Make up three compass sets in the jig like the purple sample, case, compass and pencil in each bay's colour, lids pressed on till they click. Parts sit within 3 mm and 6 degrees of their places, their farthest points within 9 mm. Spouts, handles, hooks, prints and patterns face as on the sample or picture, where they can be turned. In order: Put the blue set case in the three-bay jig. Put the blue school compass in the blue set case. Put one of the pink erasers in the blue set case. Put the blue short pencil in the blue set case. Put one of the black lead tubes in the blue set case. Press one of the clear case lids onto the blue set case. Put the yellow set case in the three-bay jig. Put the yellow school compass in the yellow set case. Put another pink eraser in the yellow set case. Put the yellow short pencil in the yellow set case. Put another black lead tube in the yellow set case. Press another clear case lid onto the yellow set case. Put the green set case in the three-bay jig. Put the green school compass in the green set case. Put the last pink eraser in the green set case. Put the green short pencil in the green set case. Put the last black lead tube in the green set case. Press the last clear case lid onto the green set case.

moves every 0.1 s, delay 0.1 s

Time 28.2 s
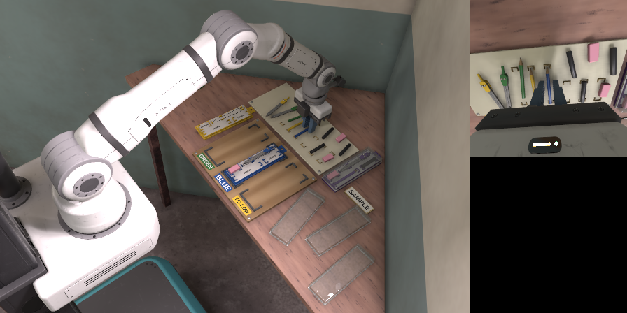C553 R553787491500600500557500418017e494669450

hold
hold
R500500500500500500483
hold
hold
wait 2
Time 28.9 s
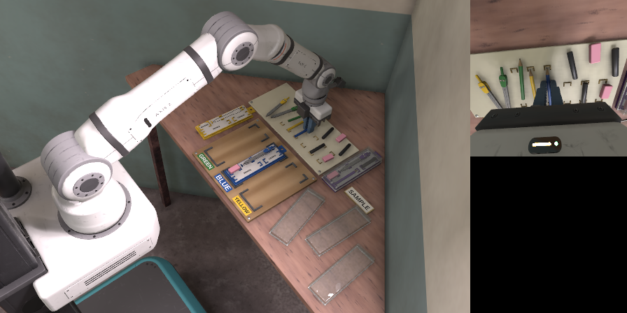C553 R553788491500600500557500418007e494670450

hold
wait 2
R500494500
R499486499
R498477498
R495474496
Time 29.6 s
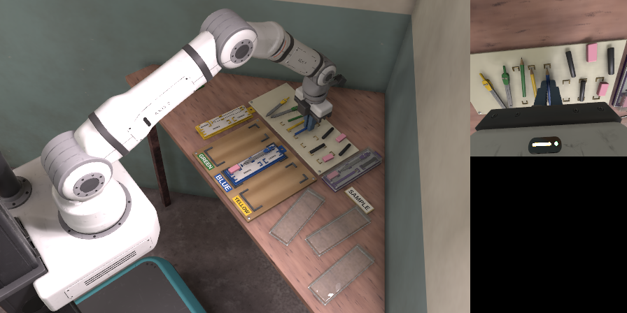C553 R553784491500600500557500418006e494668450

R488476489
R478482481
R469489472
R462496467
R459499464
